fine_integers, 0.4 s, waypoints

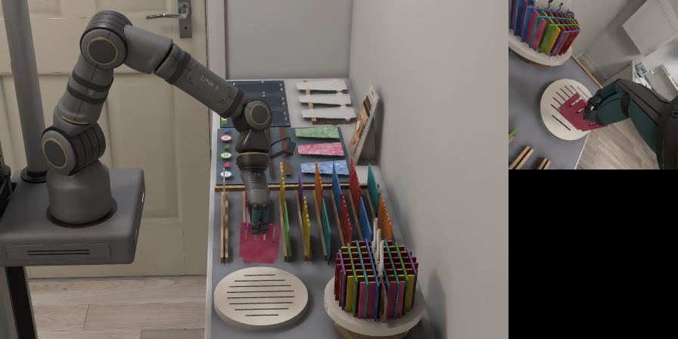R 437 -161 941, 0 0 -100, -1 -100 0, 0, tips 13 33 104, 19 45 105, 3 44 103. Base. Camera 390 -1490 1811, 2 87 -49, 100 -3 0
43672,-16098,94107,-31408,96,35,0,1315,3336,10412,1900,4456,10460,300,4392,10344,0,0,0

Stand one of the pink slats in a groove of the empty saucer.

43497,-16104,92964,-31227,-723,-724,0,1437,4434,9993,1800,3866,10213,344,3979,10126,2,2,2
